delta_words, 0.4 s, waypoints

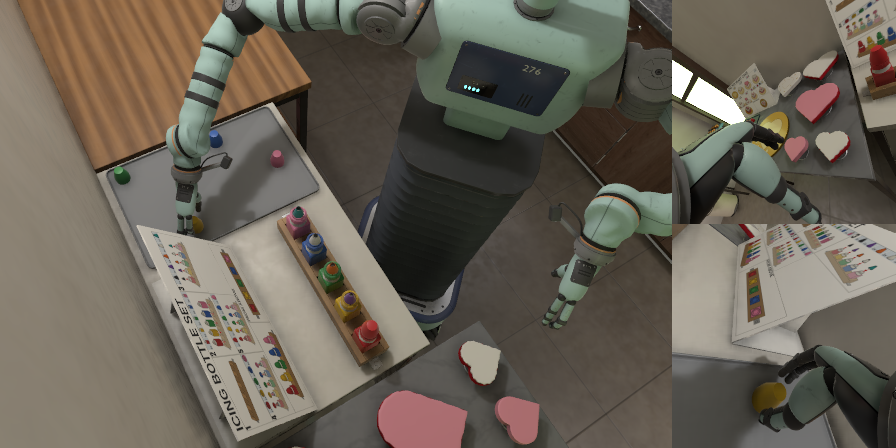R -257 1094 535, 0 100 0, -22 0 -98, 45, tips 12 10 104, 18 68 106, 4 68 105. L 459 892 298, 0 100 0, 31 0 95, 81, tips 13 10 103, 18 -89 104, 3 -90 105. Base. Camera 1137, 6 90 44, 100 -7 0

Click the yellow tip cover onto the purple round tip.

R down 22 near 1 tipaway 0 open 1t500500500i500500500m500500500 L right 0 B500500500
